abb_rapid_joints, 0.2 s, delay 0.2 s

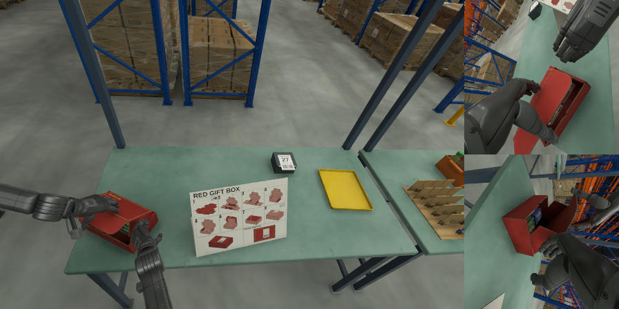R joints 75 70 -87 112 77 -22 -59, 520 -240 143, 75 -4 -66, 6 100 0, 49, tips 15 15 124, 21 79 125, 4 79 125, -12 80 122, -27 81 110. L joints 103 11 -100 94 68 -72 57, 489 -54 194, 0 20 -98, -88 47 9, 96, tips 15 13 123, 21 -106 124, 4 -106 125, -13 -107 122, -28 -104 102. Torso joints 315. Base. Camera 196 -574 1014, 69 13 -71, 28 -96 9
T_ROB_R: MoveAbsJ [74.9,69.6,-87.1,111.9,77.1,-22.2,-59.2], vmax, fine, tool0;
T_ROB_R: g_MoveTo 49.5;
T_ROB_R: Set_thumb [15.2,14.7,124.0];
T_ROB_R: Set_index [21.1,79.2,125.1];
T_ROB_R: Set_middle [3.9,79.1,125.1];
T_ROB_R: Set_ring [-12.2,79.6,121.9];
T_ROB_R: Set_little [-27.0,81.3,109.6];
T_ROB_L: MoveAbsJ [103.0,10.6,-99.6,93.6,68.5,-71.8,57.1], vmax, fine, tool0;
T_ROB_L: g_MoveTo 96.0;
T_ROB_L: Set_thumb [14.7,12.8,122.8];
T_ROB_L: Set_index [21.2,-105.7,123.8];
T_ROB_L: Set_middle [4.3,-106.0,124.8];
T_ROB_L: Set_ring [-12.5,-106.9,121.6];
T_ROB_L: Set_little [-28.4,-104.4,102.2];
Set_torso [314.7];
Set_base [0.0,0.0,0.0];

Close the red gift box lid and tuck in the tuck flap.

T_ROB_R: MoveAbsJ [79.0,53.0,-86.6,86.7,99.6,-31.0,-76.3], vmax, fine, tool0;
T_ROB_R: g_MoveTo 49.7;
T_ROB_R: Set_thumb [15.2,15.4,124.1];
T_ROB_R: Set_index [20.5,79.4,125.1];
T_ROB_R: Set_middle [3.9,79.7,125.2];
T_ROB_R: Set_ring [-12.1,79.8,121.9];
T_ROB_L: MoveAbsJ [102.9,10.6,-99.6,93.7,68.5,-71.9,57.1], vmax, fine, tool0;
T_ROB_L: Set_thumb [14.7,12.8,123.0];
T_ROB_L: Set_index [21.3,-95.0,126.9];
T_ROB_L: Set_middle [4.4,-106.2,124.8];
T_ROB_L: Set_ring [-12.5,-106.5,121.7];
T_ROB_L: Set_little [-28.4,-104.7,102.3];
